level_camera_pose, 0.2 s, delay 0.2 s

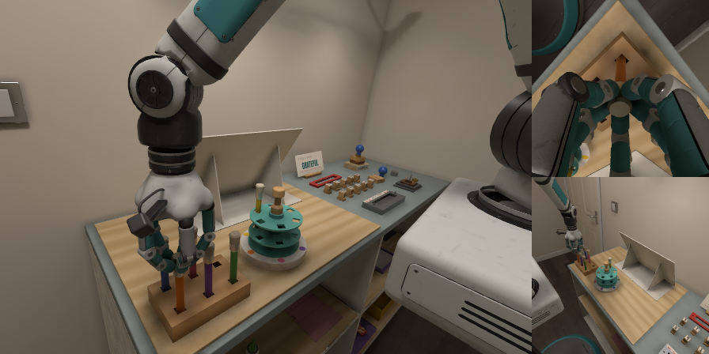R -116 270 331, 0 100 0, -57 0 82, 15, tips 0 -16 146, 15 -5 146, 9 12 147, -9 13 146, -15 -5 147. Base. Camera 420, 3 35 94, 100 -8 0
R471568333500600500443500582015t500500500i500500500m500500500r500500500l500500500 B500500500

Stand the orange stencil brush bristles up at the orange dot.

R471555333500600500444500583000t500509495i489504494m492488492r508490494l513504492
